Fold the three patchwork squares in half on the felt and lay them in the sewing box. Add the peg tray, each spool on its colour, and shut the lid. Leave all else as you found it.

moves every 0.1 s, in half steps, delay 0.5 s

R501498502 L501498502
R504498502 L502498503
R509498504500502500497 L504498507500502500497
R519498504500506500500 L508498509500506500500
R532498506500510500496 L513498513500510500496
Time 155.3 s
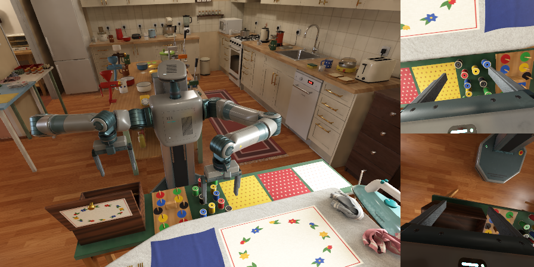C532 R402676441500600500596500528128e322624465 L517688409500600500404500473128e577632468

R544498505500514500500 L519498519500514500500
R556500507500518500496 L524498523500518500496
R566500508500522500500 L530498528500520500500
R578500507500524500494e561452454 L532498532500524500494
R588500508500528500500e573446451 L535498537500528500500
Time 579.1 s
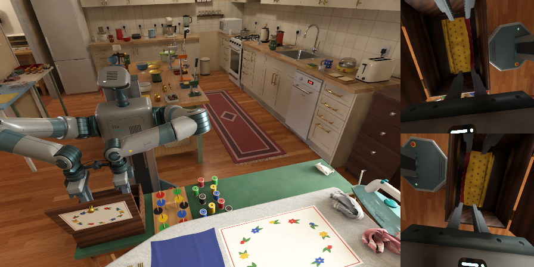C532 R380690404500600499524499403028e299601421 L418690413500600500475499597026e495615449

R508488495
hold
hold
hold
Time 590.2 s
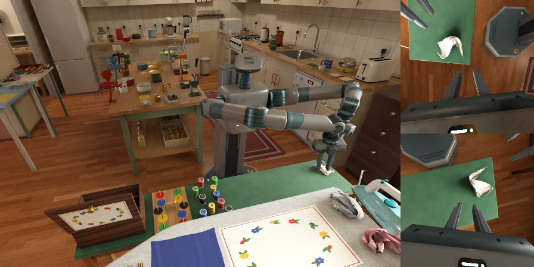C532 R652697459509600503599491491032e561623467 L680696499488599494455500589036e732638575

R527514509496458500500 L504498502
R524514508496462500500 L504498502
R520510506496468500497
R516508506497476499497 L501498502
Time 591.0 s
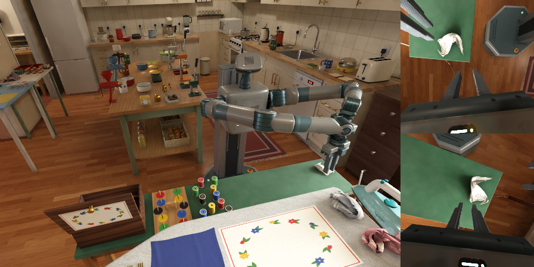C532 R662702462507600502591493542028e572630472 L683696499488599494455500589036e732638577

hold
hold
hold
hold
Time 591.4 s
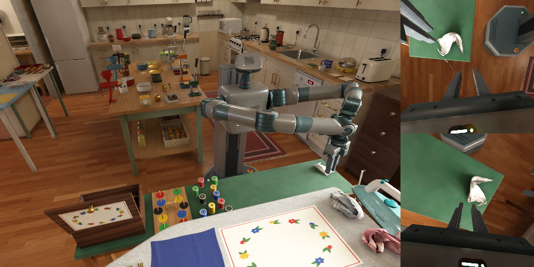C532 R664703462507600501586494550025e575632473 L683696500488599494455500589036e732638577

R499506503500504500500
R502516503501508502497
R502528503499510503500
R502534503499510503500
R502532503499508503500
R499526503
R498520501
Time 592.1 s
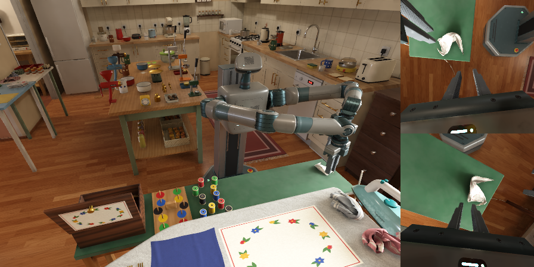C532 R664704462507600501587494549025e575632473 L683696500488599494455500589036e732638577

R497514502
R497508502
hold
hold
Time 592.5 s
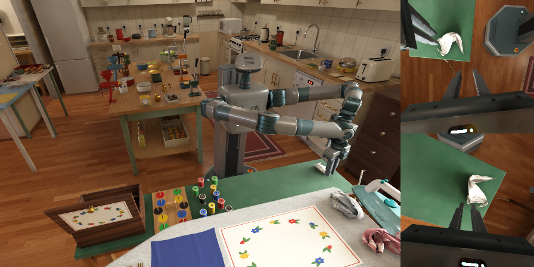C532 R665710462505600501589495545022e577635474 L683696500488599494455500589036e732638577

R498498501499500498495
hold
hold
hold
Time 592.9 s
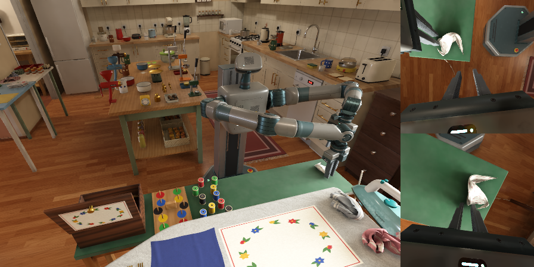C532 R665712462505600501590496544022e577637474 L683696500488599494455500589036e732638577

hold
R497498502500500500494
hold
hold
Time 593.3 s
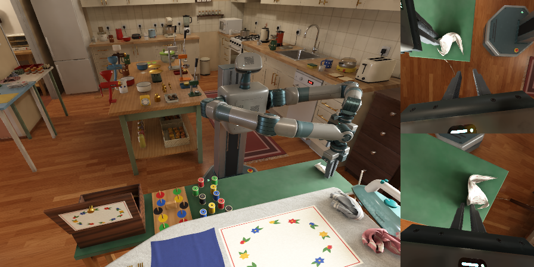C532 R665712462505600500590495544017e577637474 L683696500488599494455500589036e732638577

hold
R497498502500500500496
hold
hold
hold
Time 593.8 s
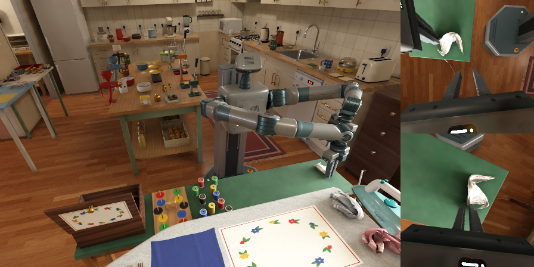C532 R665712462505600500590495544011e577637474 L683696500488599494455500589036e732638577

R498496501500500500495
hold
hold
hold
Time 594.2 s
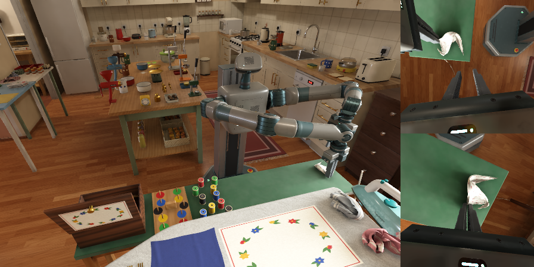C532 R665712463505600501590495544005e577637474 L683696500488599494455500589036e732638577

R497498502
hold
hold
hold
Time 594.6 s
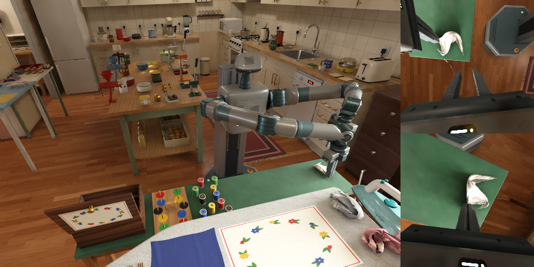C532 R665712462505600501590495544002e577637474 L683696500488599494455500589036e732638577

R497496502
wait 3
R496492500502504499500
R493486500502510499500
R488478500502516499500
R483472499501522497500e484476494
R478468500502528496500
R476466499503532498500
R474470500503534498500
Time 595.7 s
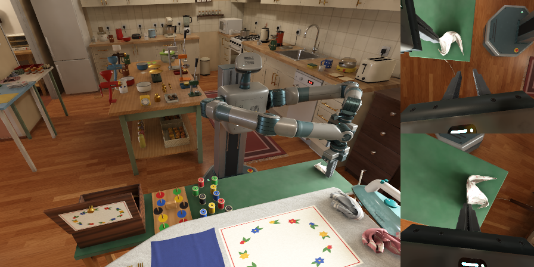C532 R665712463505600501590495544002e577637474 L683696500488599494455500589036e732638577

R471474499504536500500
R467476500504540500500
R463478502504542500500
R463480502504542500500
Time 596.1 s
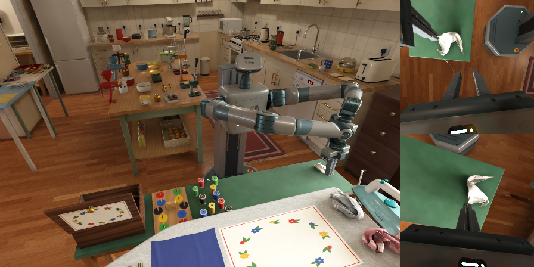C532 R663708462506600501594494534002e574633473 L683696500488599494455500589036e732639577

R464482504503540498500
R471486502503534498500
R478490502502524499500
R485492502503514501500
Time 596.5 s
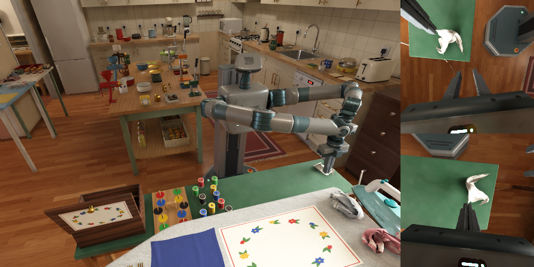C532 R659704462507600502599493514002e569629470 L683696500488599494455500589036e732639577

hold
hold
hold
R494498502500506500500 L496498500
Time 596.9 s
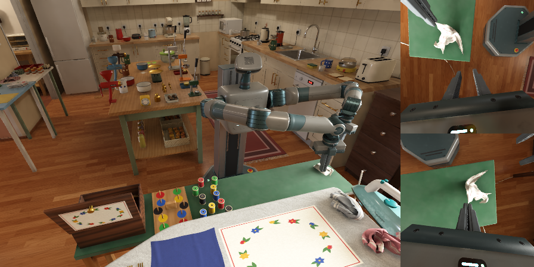C532 R654701462508600502599492491002e563625468 L683696500488599494455500589036e732639577

R488498503500512500500 L492500498502500499497
R479498504500524500500 L487504494501498497500e495490482
R471500507501532502500 L483506492502496496500
R464500506503540501500 L481508488503496493500
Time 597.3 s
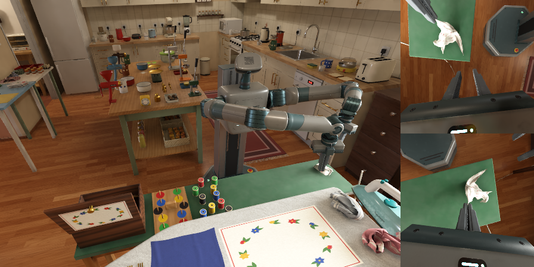C532 R652701462508600502599492485002e562624467 L683696500488599494455500589036e732639577

R461500510504544502500 L478510488503496493497
R461500510504546502500e476476496 L477512486503496493500
R463500512504548502500 L478514488503496493500
R465502515504546502500 L476516489503498493500
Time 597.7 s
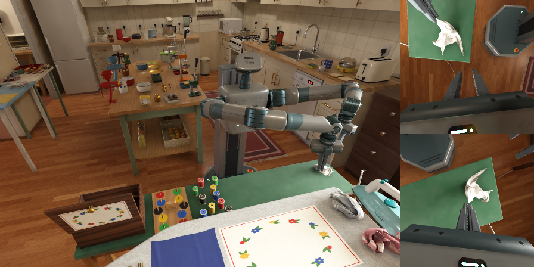C532 R650701462508600502597493477002e560623467 L682696499488599495454499589033e732638576

R467506519502546503500 L476518489503498493500
R468512520502548503500 L474520486503498493500
R468518525502548503500 L474522486505498492497
R468522525502546503500 L473524487
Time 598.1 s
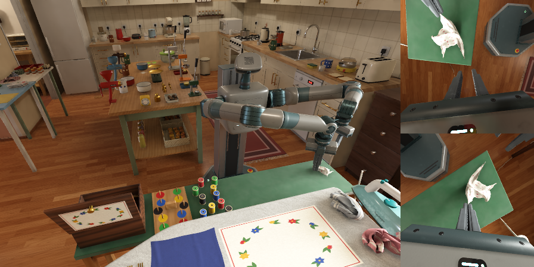C532 R645701463507600501588494454002e556620465 L679698497492600496452499588030e731636571

R471520525502542503500 L475522487503498493500
R477516519502534503500 L480518491
R482512516501526502500 L485512495502500496500
L491506496
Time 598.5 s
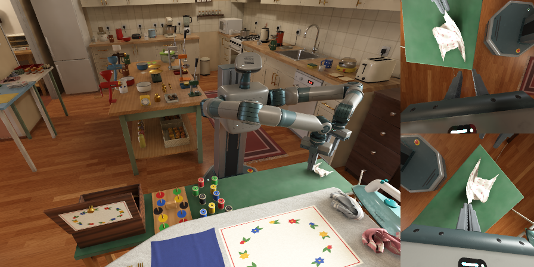C532 R640703466506600501573496432002e552615465 L675702494496600498451499587030e729635565

R494502506
R497500502500502500500
hold
hold
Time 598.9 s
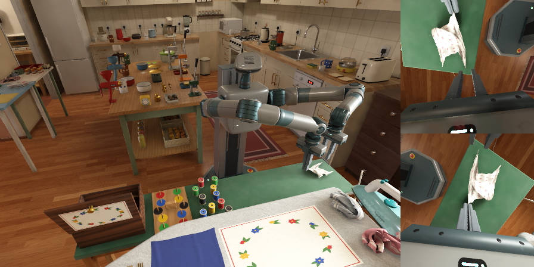C532 R635706470504600501556498417002e551613466 L672705492499600500450499587027e727635558

L497504499
L495512496501500497497
L494522494
L494526494
L493526497
L494522499
